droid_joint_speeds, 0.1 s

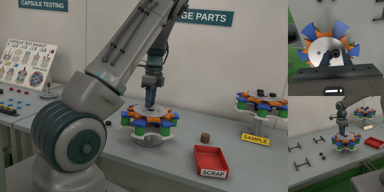R joints 16 38 41 94 -28 58 -64, 589 113 150, 0 1 -100, 99 13 0, 36. Torso joints 550. Base. Camera -242 -330 476, 83 47 -30, 52 -85 8

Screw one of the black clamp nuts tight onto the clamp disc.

[0.22, 0.17, 0.46, 0.02, -0.46, 0.16, -1.87, 0.68, -0.001, 0.000, 0.000, 0.00]
